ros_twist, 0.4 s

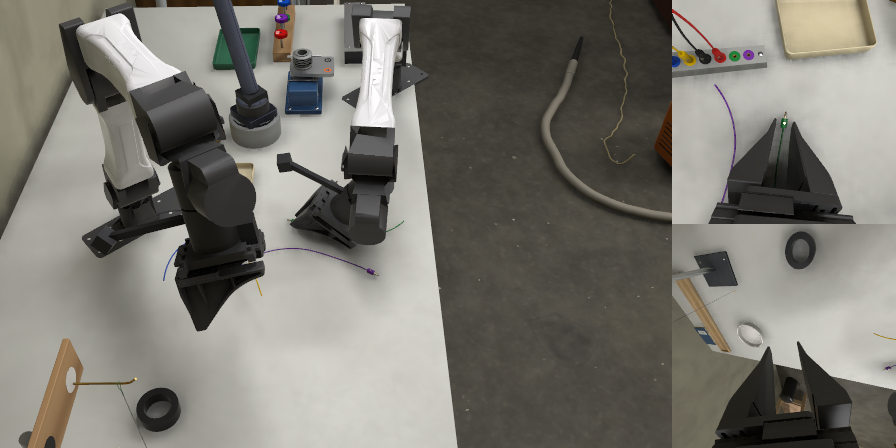R 455 -396 1000, 37 -9 -93, -76 55 -35, 34. L 256 -97 814, -49 -27 -83, -49 87 1, 20. Camera 974 -610 1701, -54 45 -72, 66 76 -2

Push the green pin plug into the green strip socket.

right_twist: {linear: {x: 0.000, y: 0.000, z: 0.000}, angular: {x: 0.00, y: 0.00, z: 0.00}}
right_gripper: {position: 0.034}
left_twist: {linear: {x: 0.002, y: -0.003, z: 0.000}, angular: {x: -0.02, y: 0.01, z: 0.01}}
left_gripper: {position: 0.009}
